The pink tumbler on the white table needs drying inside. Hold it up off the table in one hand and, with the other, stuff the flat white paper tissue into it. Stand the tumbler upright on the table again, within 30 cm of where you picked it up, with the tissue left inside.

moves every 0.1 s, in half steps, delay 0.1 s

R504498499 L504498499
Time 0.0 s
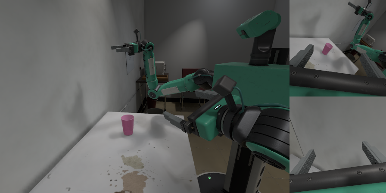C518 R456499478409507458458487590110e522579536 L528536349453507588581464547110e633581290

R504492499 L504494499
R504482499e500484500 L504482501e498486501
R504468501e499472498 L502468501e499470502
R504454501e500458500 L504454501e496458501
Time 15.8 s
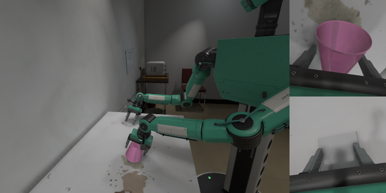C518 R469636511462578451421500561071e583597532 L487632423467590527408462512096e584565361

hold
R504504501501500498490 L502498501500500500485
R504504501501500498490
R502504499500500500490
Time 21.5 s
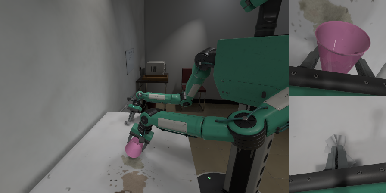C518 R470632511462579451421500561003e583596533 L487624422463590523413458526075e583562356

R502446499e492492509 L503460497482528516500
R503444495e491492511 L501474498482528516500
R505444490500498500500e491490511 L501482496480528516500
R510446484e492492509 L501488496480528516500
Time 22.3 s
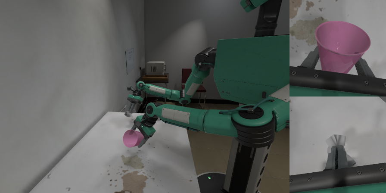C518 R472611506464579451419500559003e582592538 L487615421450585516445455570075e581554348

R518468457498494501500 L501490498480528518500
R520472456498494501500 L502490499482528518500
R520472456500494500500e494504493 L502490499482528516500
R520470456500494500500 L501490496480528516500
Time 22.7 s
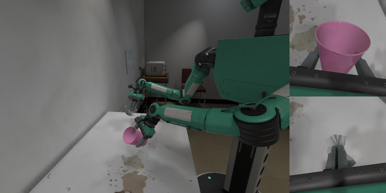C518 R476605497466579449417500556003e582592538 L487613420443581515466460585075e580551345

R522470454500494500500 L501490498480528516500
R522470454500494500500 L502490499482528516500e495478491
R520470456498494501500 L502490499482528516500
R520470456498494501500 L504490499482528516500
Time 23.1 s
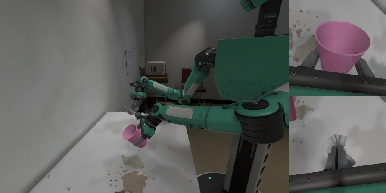C518 R480599487468579448415500552003e580592537 L486612420437576516490471595075e580547343

R522470454500492500500 L502490499482528516500
R520470454500492500500 L502490499482528516500
R520470456500494500500e481502491 L502490499482528518500
R522470456500494500500 L503490497482528518500
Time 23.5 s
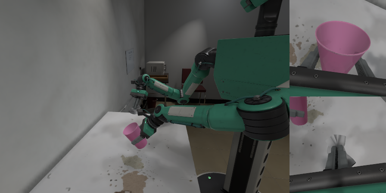C518 R484593478471579446412500548003e578592537 L486610420432571520513485598075e579543340

R522470456500494500500 L504490499482528516500
R520470456498494501500 L502490501480528516500e493476498
R520470456498494501500 L502490501480528516500e493474498
R520470454500494500500 L504492501482528516500e496478495
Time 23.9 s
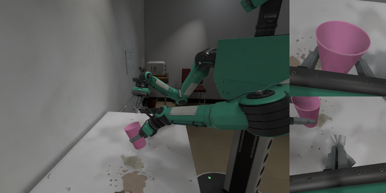C518 R488587469473579445410500544003e574592536 L486608420428565524534502594075e579539338

R520470454500494500500 L504490499482528516500
R522472454500494500500 L504490499482528516500
R520476454500494500500 L504490501482528516500e500492494
R517478451500494500500 L502490501480528516500e507512489
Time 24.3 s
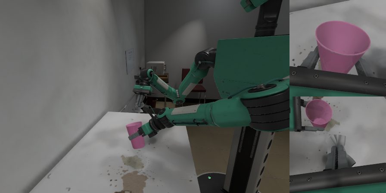C518 R492582459475579444409500540003e568591534 L487607420427561531552520583075e579535337

R516484449499494498500 L504492499480528516500e512524486
R513490446498494501500 L504492499482528518500e514524483
R509494445498494501500 L504490501482528518500e509518489
R507500448 L504490501482528516500e509514489
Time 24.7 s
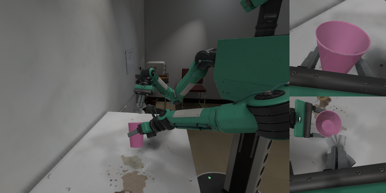C518 R494579448477579443407500537003e561591531 L487606420427557538564538567075e581538333

R505502453500496500500 L504490501484526515500e504502493
R506504458 L504494501487520512500e503498495
R505502467 L504494501490514509500
R505500475500498500500
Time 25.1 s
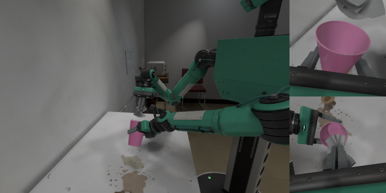C518 R495580438479579442406500534003e556592527 L487604420428554544569551550075e583539331

R503500482
hold
R503498497
hold
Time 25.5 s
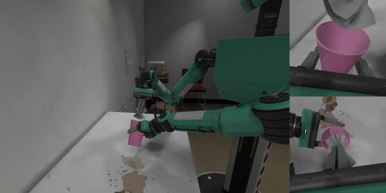C518 R495581435480579442406500534003e554592525 L487604420428554544570553549075e583539331

hold
L502498499500502500500
hold
hold
hold
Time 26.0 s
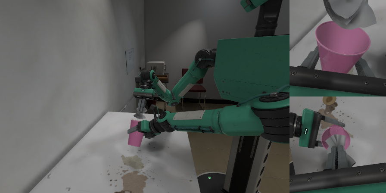C518 R495580435480579442406500534003e554592525 L487604420429554545570553548075e582538331

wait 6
R504516493
R505536482
R505544474501498502500e518520484
R500544471
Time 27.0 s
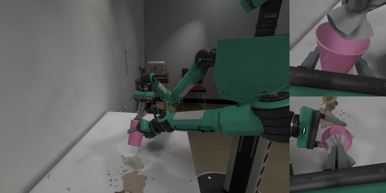C518 R495586433480579442406500533003e555593524 L487604420429554545570553548075e582538331

R494538466
R492534465
R490534467
R491536469
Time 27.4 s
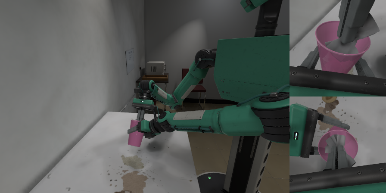C518 R493594425480579442406500533003e557596519 L487604420429554545570553548075e582538331

R491536469
R491536471
R493532475e505514475
R496526480498500501521
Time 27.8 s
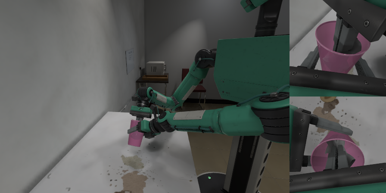C518 R491603419480579442406500533003e557599515 L487604420429554545570553548075e582538331

R498514488
hold
hold
R503494503
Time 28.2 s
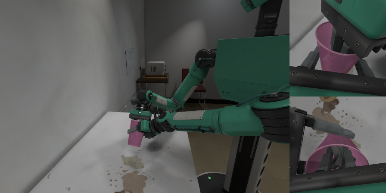C518 R490605417480578441406500533024e558600512 L487604420429554545570553548075e582538331

R508478514
R512458528
R517444537
R518438540
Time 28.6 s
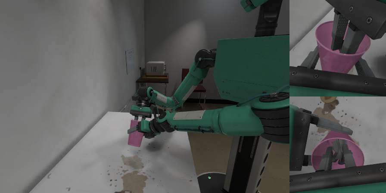C518 R491600421479578441406500533024e558599515 L487604420429554545570553548075e582538331

R519438542e492484523
R518440540e492486521
R517448535e491486517
R512460528
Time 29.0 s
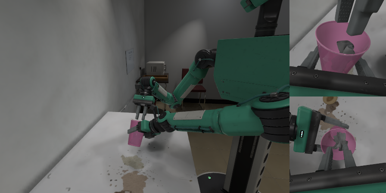C518 R495587430479578441406500533024e557596521 L487604420429554545570553548075e582538331

R508476514
hold
hold
hold
R505486509500500500507 L510502505508498498500e511534497
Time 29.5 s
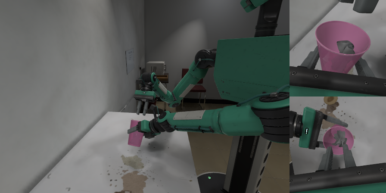C518 R496583433479579442406500533024e556594523 L487604420429554545570553548075e582538331

R508470520500500500523 L516506512517494495500e525562493
R504460534 L522510516525492494500e534580494
R495458545500500500520 L525510520529492493500e539588499
R476470553 L527514521533492492500e545594503
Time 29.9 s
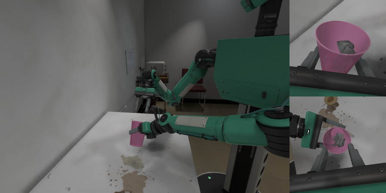C518 R496578437479579442406500533047e555592526 L489606423429551548570545556075e587549329

R460482556500500500520 L528514523534492490500e547590509
R452488556 L525514522534492490500e549588517
R450490555500500500516 L526514524535492492500e551584522
R455490551 L527516521533492492500e552580526
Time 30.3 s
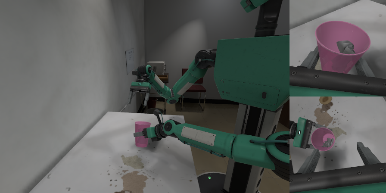C518 R489574449480578441406500533087e554588530 L495609427430544556569524568075e597568331

R461492545501502502507 L527518519531492493500e550572529
R471492534 L522526516525492494500e543560531
R482494522502500499500 L516534512519494494500e532546530
R493496511 L509536508511498497500e518528524
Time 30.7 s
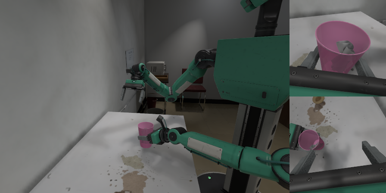C518 R480573458479578441406500533110e552585533 L499614431428535560566504575075e608583336

R499498504 L505532503e507514517
L502530501e504510513
L504526499
L504514499
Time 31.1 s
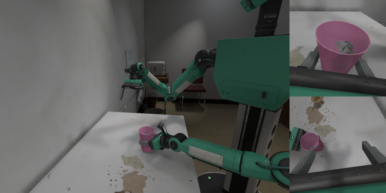C518 R478572460480579442406500533110e551585533 L500622433428533562565499576075e611588341

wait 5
R504498499
hold
hold
R502498499
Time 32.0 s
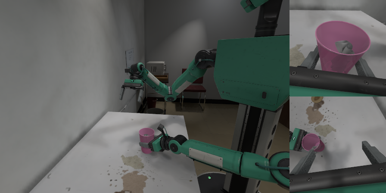C518 R479573460480579442406500533110e551585533 L500623432428532562565499576075e611589341

L502502499499500498535
hold
L502498499500500500500
hold
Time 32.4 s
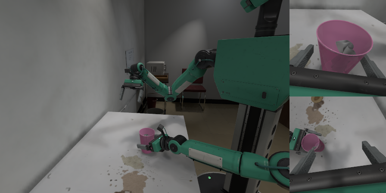C518 R478573460480579442406500533110e551585533 L500624432428533561565499576110e611589341

L506496498
L519492486
L537488470
L552480457
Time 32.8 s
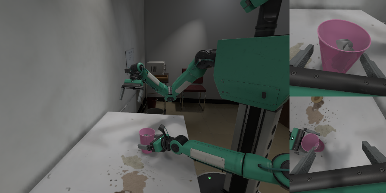C518 R478573460480579442406500533110e551585533 L503623430428533561565499576110e613589340

L560474449
L562462448
L558450451e549490441
L554442457e542484444
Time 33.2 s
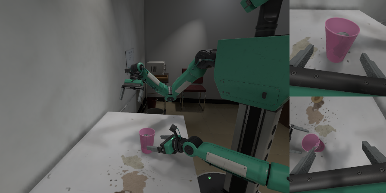C518 R478573460480579442406500533110e551585533 L515617420428533561565499576110e625591329

L549442460e537482449
L538454468e528484460
L527466477e517488472
L514482490e506492486
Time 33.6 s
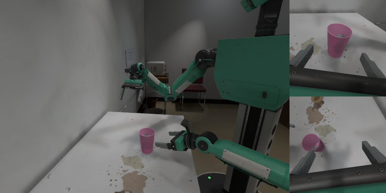C518 R478573460480579442406500533110e551584533 L524606412428533561565499576110e634588319

L506492498e498496494
hold
hold
hold
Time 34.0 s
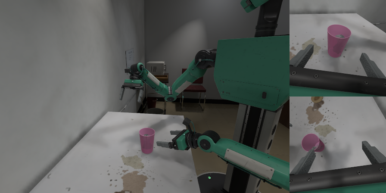C518 R478573460480579442406500533110e551585533 L525605411428533561565499576110e635588317

hold
hold
hold
hold
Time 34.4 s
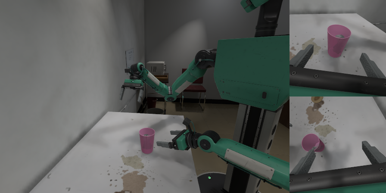C518 R478573460480579442406500533110e551585533 L525605411428533561565499576110e635588317

hold
hold
hold
hold
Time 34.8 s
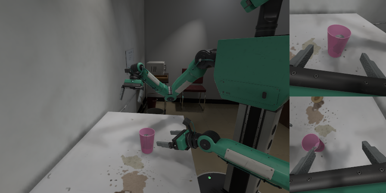C518 R478573460480579442406500533110e551585533 L525605411428533561565499576110e635588317

done
